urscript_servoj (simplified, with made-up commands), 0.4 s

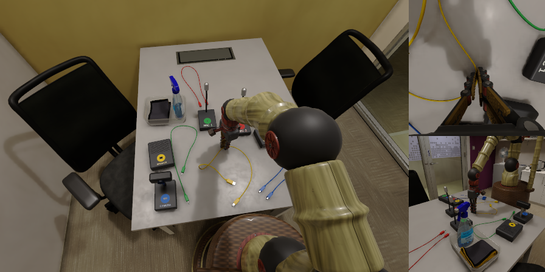R joints -13 -9 76 72 0 41 78, 510 116 18, 0 0 -100, 90 43 0, 4. Torso joints 128. Base. Head 3 58. Camera 44 196 855, 53 3 -85, 5 -100 0
servoj([-0.2347, -0.1606, 1.3243, 1.2575, 0.0023, 0.7144, 1.3576])
rq_move(248)
set_torso([0.128])
set_base([0.000, 0.000, 0.0000])
set_head([0.0538, 1.0132])

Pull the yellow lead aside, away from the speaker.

servoj([-0.2335, -0.1700, 1.3182, 1.2648, -0.0004, 0.7255, 1.3589])
rq_move(243)
set_base([0.000, 0.000, 0.0001])
set_head([0.0513, 1.0132])
